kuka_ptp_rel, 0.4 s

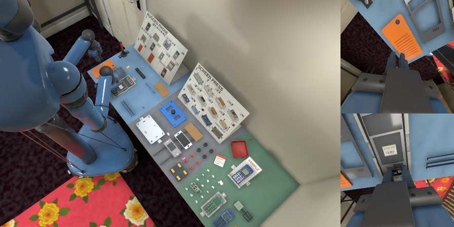R joints -49 -3 105 -1 -100 48, 326 36 25, 0 0 -100, 1 -100 0, 27. L joints 13 -12 125 0 -112 -59, 366 274 91, 0 0 -100, -73 -69 0, 13. Torso joints 748. Base. Camera 147 -804 1407, 25 32 -92, 79 -61 0

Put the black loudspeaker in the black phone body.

R: PTP_REL {A1 0.02, A2 0.11, A3 1.92, A4 -0.01, A5 -2.03, A6 -0.05}
